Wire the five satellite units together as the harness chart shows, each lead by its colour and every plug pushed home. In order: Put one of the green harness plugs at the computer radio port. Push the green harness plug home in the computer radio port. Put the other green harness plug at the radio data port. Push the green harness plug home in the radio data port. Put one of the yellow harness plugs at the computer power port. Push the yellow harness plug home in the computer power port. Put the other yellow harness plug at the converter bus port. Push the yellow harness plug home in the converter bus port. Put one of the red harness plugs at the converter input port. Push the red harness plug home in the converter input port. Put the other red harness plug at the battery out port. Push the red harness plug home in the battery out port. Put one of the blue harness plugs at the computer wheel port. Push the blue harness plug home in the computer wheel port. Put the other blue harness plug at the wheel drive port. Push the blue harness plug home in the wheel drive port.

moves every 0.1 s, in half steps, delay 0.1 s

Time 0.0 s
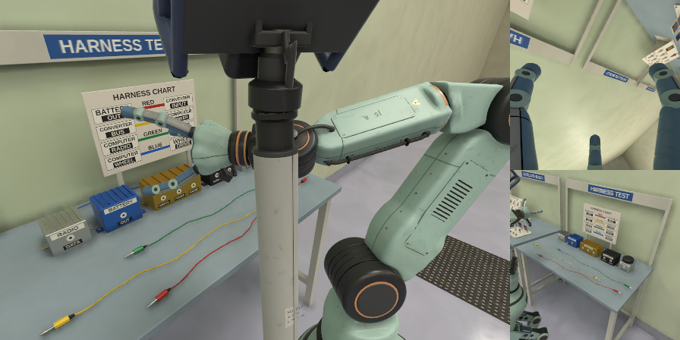C528 R455553363402508521479499402142t500418647i571541647m429541647e601532358

hold
B502500505
B506499518
B511497534
B516496549
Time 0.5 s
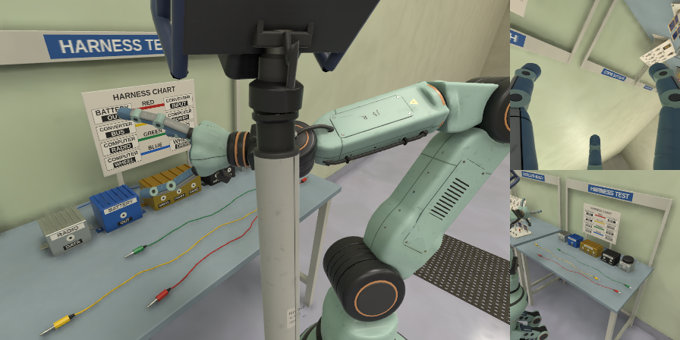C528 R454553360402508517483499402142t500418647i571541647m429541647e601532360

B520495560
B522495564
B522496565
B520496561
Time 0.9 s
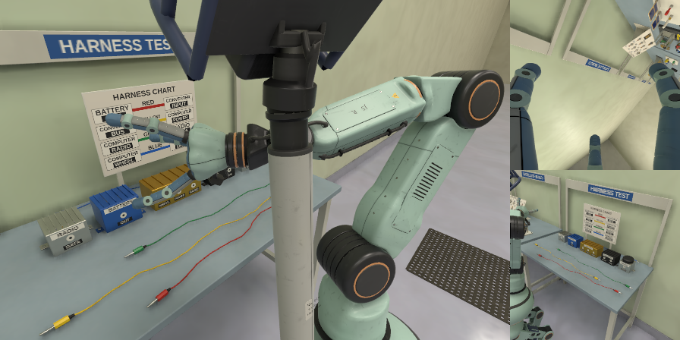C528 R451553352400508499501499400142t500418647i571541647m429541647e596532377

B517496552
B513497539
B508499523
hold
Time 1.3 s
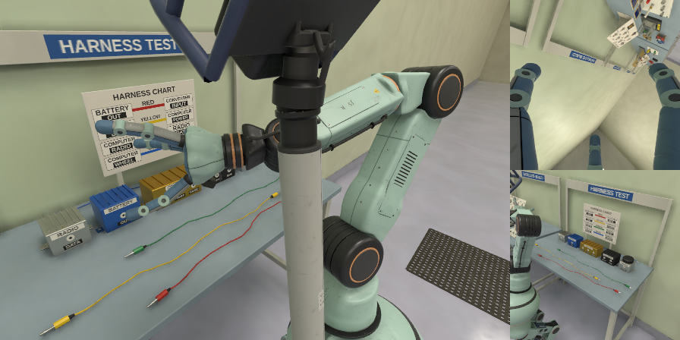C528 R451553345402508485515499401142t500418647i571541647m429541647e589532392

hold
hold
hold
hold
